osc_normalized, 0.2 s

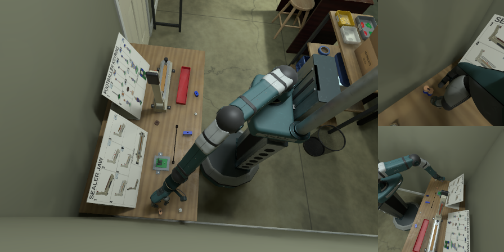R 487 545 874, -15 33 -93, 92 40 0, 15, tips 15 25 124, 15 68 125, 6 44 74. Base. Camera 422 592 1987, -1 -41 -91, -99 -15 7

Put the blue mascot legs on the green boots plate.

[0.006, 0.103, -0.094, 0.007, 0.007, 0.013, 0.68, 0.000, 0.000, 0.000, 0.000, 0.000, 0.000, 0.000, 0.000, 0.000, 0.000, 0.000, 0.000]
